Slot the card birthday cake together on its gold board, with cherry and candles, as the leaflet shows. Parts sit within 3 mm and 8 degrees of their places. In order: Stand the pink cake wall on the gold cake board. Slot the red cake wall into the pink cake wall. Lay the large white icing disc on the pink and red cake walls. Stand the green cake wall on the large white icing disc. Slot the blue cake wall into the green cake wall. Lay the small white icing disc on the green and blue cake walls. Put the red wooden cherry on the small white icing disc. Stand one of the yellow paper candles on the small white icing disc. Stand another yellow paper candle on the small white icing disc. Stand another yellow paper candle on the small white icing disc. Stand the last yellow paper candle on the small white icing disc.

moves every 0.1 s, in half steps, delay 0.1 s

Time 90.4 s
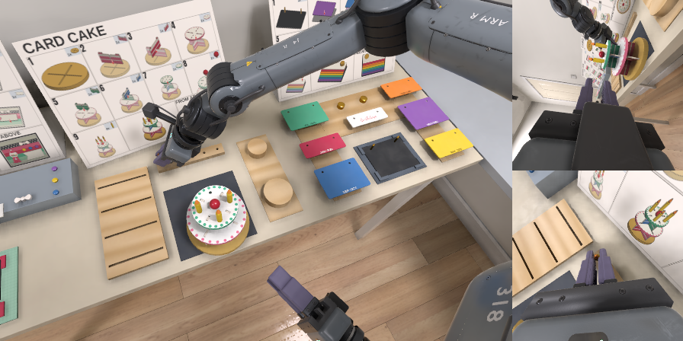C559 R447655347440580504507500600010e553561355 L513631275428501570500600499020e550605155

R500498500
R500488500
R501476498
R506464494500502500500
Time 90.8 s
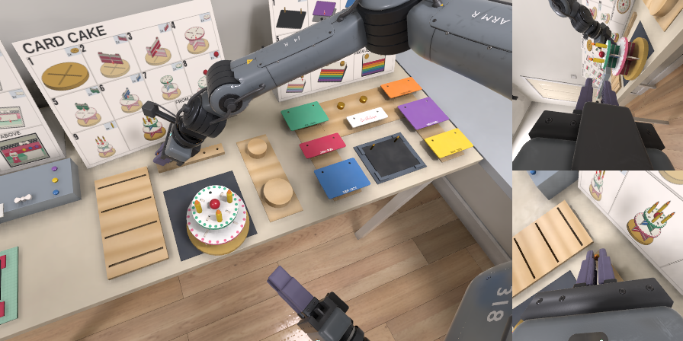C559 R447654347440580504507500600010e553561355 L513631275428501570500600499020e550605155

R517454487500506500500
R531444473500510500500
R545442459500514500500
R554444451500516500500
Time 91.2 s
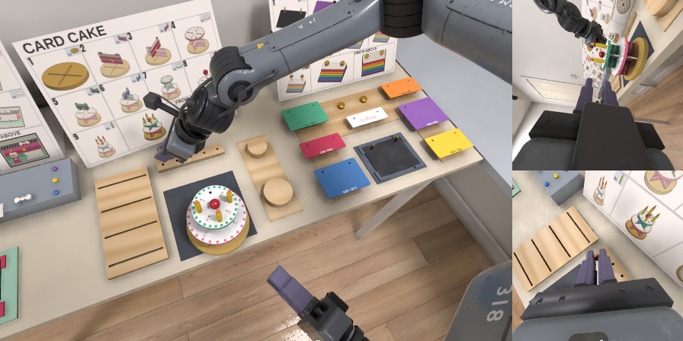C559 R451644343440580507512500599010e558556358 L513631275428501570500600499020e550605155

R557448448500518500500
R559452447501520498500e514476509
R560456445501520498500e502478505
R563462444500520500500e496484501
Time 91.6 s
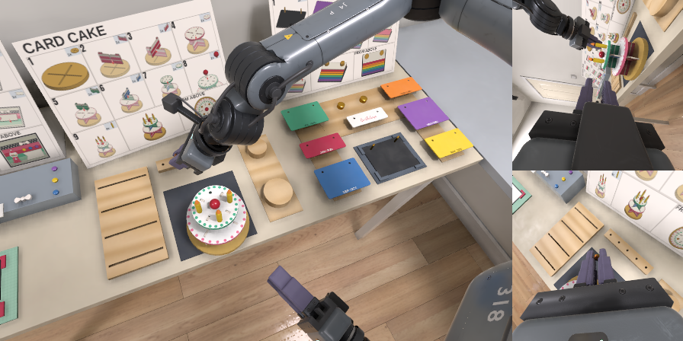C559 R465631331442580516527500596010e564551361 L513631275428501570500600499020e550605155

R565470443498518499500
R558482446499514497500
R545494457501512498500
R529506472
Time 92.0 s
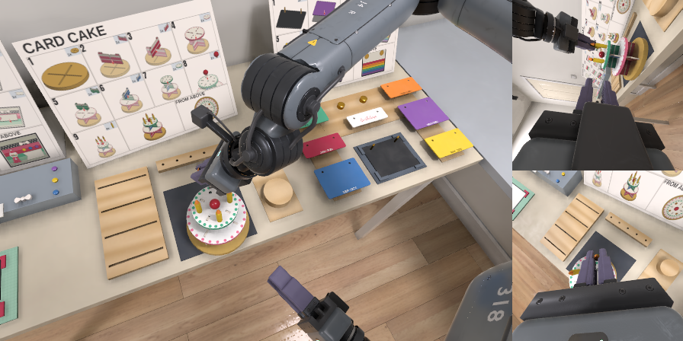C559 R479625319444580523538500592010e563548361 L513631275428501570500600499020e550605155

R515516486501504498500
hold
R501504498
hold
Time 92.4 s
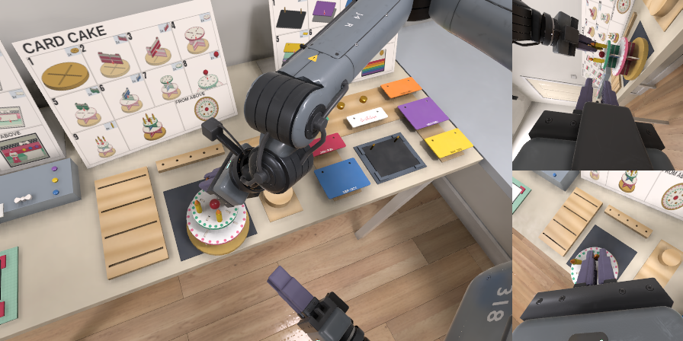C559 R482627316445580525541500591010e559550360 L513631275428501570500600499020e550605155

hold
R500502500
R500506500
R500510500
R500512500
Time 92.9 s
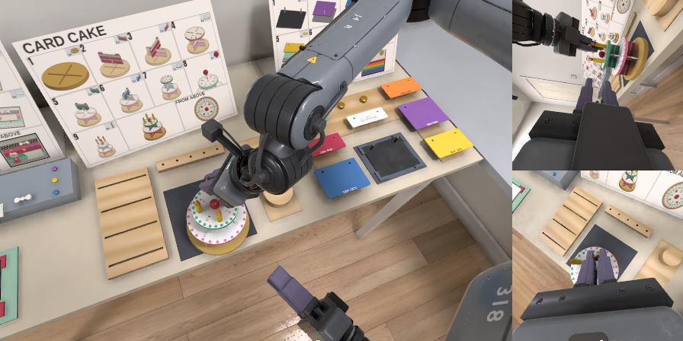C559 R482628316445580525541500591010e559550360 L513631275428501570500600499020e550605155

R500510500
R500510500
R500510500
hold
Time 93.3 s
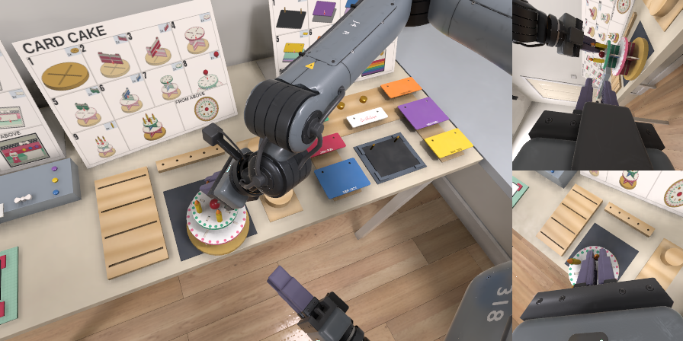C559 R482631316445580525541500591010e560552360 L513631275428501570500600499020e550605155

hold
hold
R500502500500500500514
R500502500500500500508
hold
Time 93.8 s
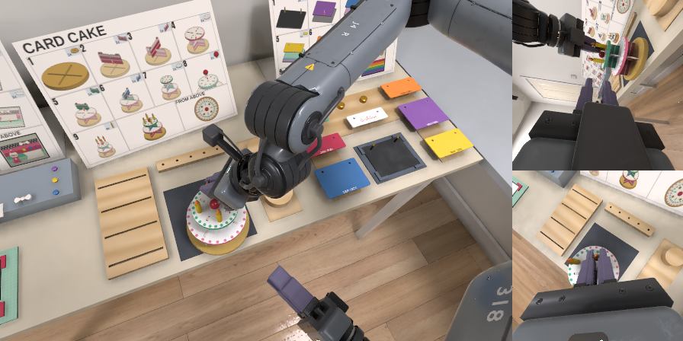C559 R481631316445580525541500591010e560552360 L513631275428501570500600499020e550605155

hold
hold
hold
hold
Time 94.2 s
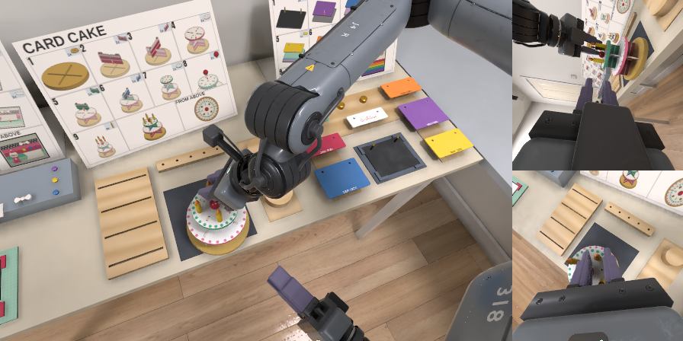C559 R482631316445580525541500591024e560552360 L513631275428501570500600499020e550605155

hold
R500498500500500500504
hold
R500494500
R500482500
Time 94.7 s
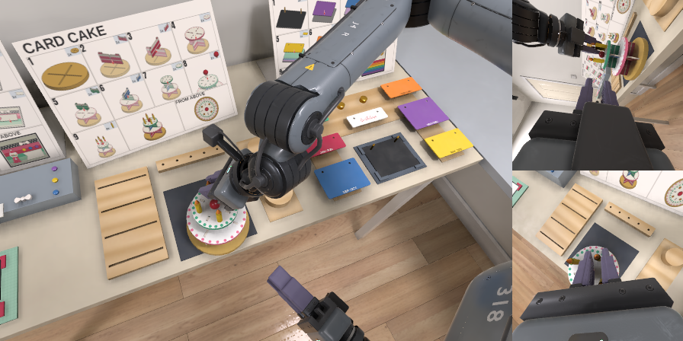C559 R482631316445580525541500591018e560552360 L513631275428501570500600499020e550605155

R500466500
R500452500
R505442498e489460500
R515438493e485438499
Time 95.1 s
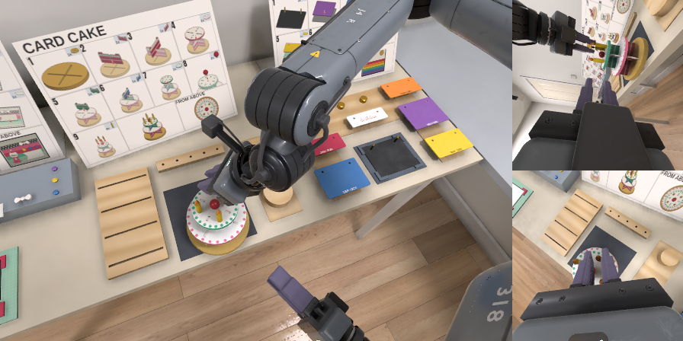C559 R482625316445580525541500591018e559548360 L513631275428501570500600499020e550605155

R526440488e486414493
R531448486e486406491 Le498500499
R529460489e491418488
R522474491e497444490
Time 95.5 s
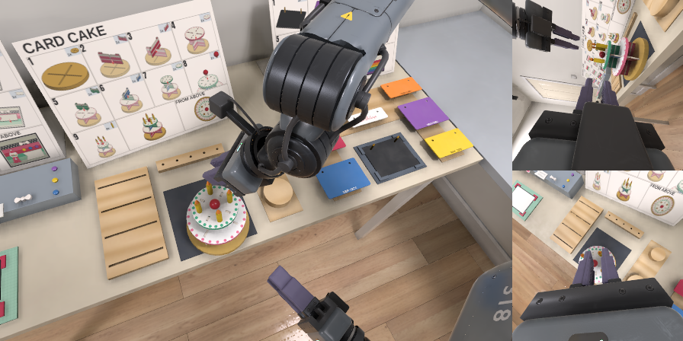C559 R486611314445580524540500591018e556531359 L513631275428501570500600499020e550604155

R510480495e496464492
Re499484497
R500498500
R500500500
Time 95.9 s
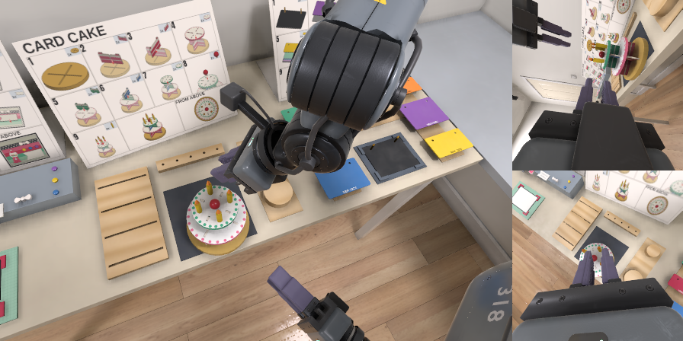C559 R490606312445580525541500591018e556523357 L513631275428501570500600499020e550605155

hold
hold
hold
hold
